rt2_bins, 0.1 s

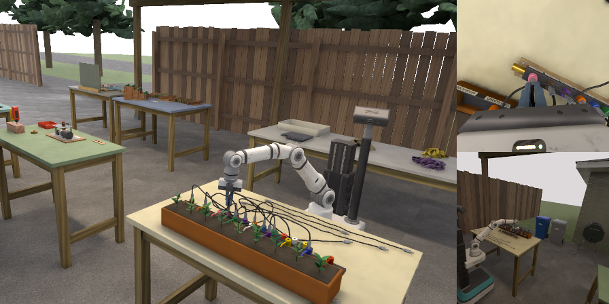R 682 -208 96, 3 0 -100, -55 83 -1, 7. Base. Camera 1868 740 816, -74 -61 -29, -65 76 6

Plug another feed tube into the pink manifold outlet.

0 128 128 124 128 128 128 255 128 128 128
